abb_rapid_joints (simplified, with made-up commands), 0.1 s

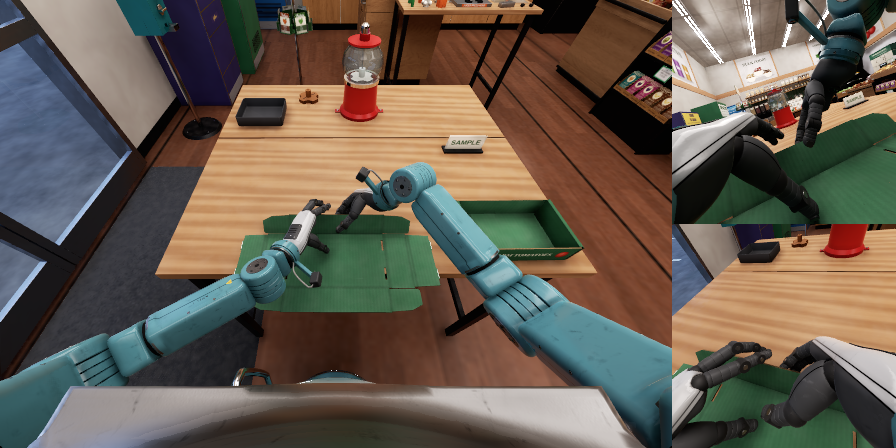R joints 38 13 -36 86 45 -74 57, 495 -11 918, -33 65 -69, 90 -1 -44, 53, tips 15 14 124, 22 82 126, 4 82 126. L joints 22 28 -58 104 -34 -37 93, 483 29 905, 47 -48 -75, -85 1 -53, 96, tips 17 8 124, 21 -106 124, 4 -106 125. Torso joints 376. Base. Head 0 54. Camera 119 0 1423, 59 0 -81, 0 -100 0
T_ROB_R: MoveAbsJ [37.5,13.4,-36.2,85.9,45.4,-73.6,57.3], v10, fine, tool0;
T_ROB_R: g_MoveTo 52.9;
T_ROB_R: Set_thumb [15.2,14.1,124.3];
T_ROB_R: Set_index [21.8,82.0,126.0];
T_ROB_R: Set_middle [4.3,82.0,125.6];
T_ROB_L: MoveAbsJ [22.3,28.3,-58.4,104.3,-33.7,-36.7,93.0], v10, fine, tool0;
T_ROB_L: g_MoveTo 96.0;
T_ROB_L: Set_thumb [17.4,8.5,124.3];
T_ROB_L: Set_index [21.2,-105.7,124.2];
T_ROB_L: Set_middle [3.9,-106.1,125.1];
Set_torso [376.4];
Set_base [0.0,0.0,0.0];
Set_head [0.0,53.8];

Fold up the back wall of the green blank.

T_ROB_R: MoveAbsJ [33.9,15.9,-36.6,94.7,43.8,-74.9,60.6], v400, fine, tool0;
T_ROB_R: g_MoveTo 38.2;
T_ROB_R: Set_thumb [14.6,13.7,123.9];
T_ROB_R: Set_index [21.8,73.0,125.0];
T_ROB_R: Set_middle [4.3,79.9,125.2];
T_ROB_L: MoveAbsJ [19.6,26.2,-56.7,101.2,-40.5,-34.4,95.9], v150, fine, tool0;
T_ROB_L: Set_thumb [9.4,19.5,119.3];
T_ROB_L: Set_index [21.2,-105.6,124.3];
T_ROB_L: Set_middle [3.5,-106.2,125.0];
Set_base [-0.2,0.1,0.0];
